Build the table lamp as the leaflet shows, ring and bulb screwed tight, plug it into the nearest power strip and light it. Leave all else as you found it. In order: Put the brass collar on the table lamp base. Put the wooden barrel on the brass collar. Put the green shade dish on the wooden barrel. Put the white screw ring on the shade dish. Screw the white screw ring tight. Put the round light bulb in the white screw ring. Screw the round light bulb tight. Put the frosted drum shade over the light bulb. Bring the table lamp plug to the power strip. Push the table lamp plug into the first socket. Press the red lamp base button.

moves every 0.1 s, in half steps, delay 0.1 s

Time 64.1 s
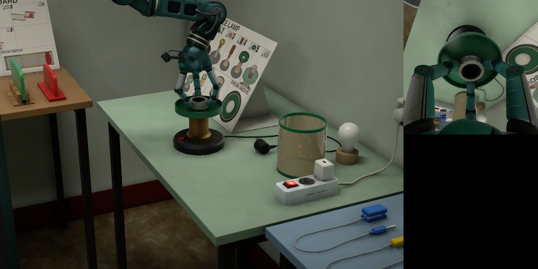C524 R495668694509599506578489561055t500464652i532518652m470518652e444587681

R502500500502418500500
R500502500500406500500
R500500500500400498500i499500499
R500500500500396498500
R500500500500396500500
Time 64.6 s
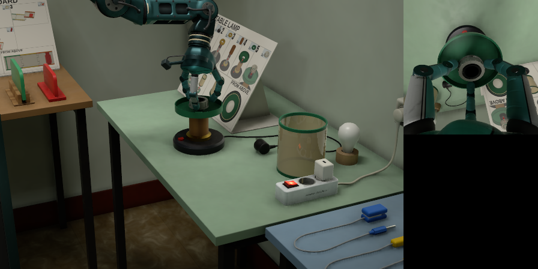C524 R495668694501599512507488599057t500463652i532519652m469518652e434597680

R500500500500396500500
R502502502500396498500i499499500
R502502500500396498500
R500500500500398500500
R500500500500398500500
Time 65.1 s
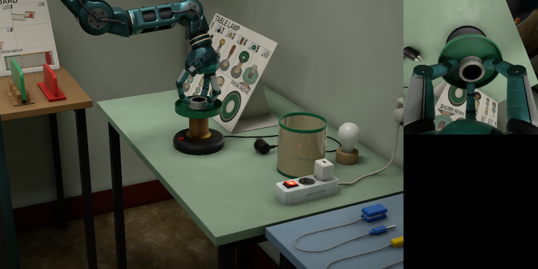C524 R495668694490599507421488560057t500463652i532518652m469518652e425606676

R500500500500400500500
R500500500500420498500i501500500m499501500
R500500500500446498500
R500500498500472500500
Rt500499500
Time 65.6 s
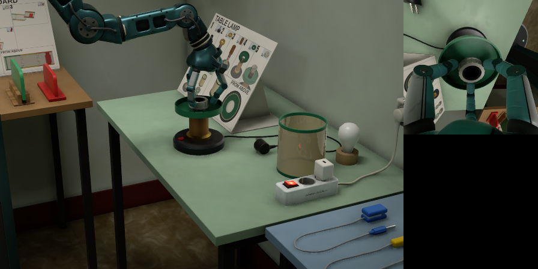C524 R495668694489599499401488492057t500463652i532519652m468519652e422608672

hold
R500500500502500500500
hold
hold
hold
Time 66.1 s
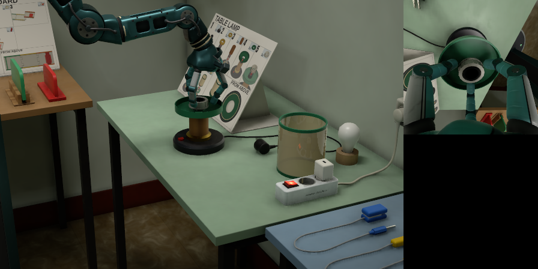C524 R495668694488599499401488491058t500462652i532519652m467519652e422608672

hold
hold
R498500502
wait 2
Rm499500500
hold
Rt500505500i496498500m504498500
R498502500t500509500i492495500m508495500
Rt500502500i496498500m504498500
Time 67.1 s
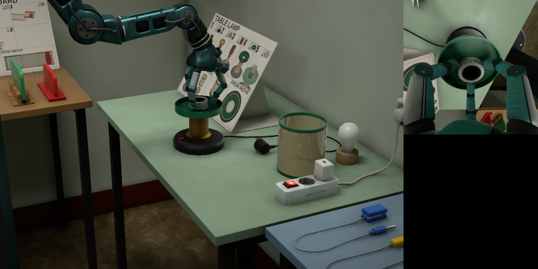C524 R495668694488599499401488491055t500465652i531518652m469518652e422609672

R498502500t500504499i492496498m508495498
R498504498498512500500t500508497i488493495m513492495
R500504498498532500500i488493495
R500502498500556502500
R498502498500578502500
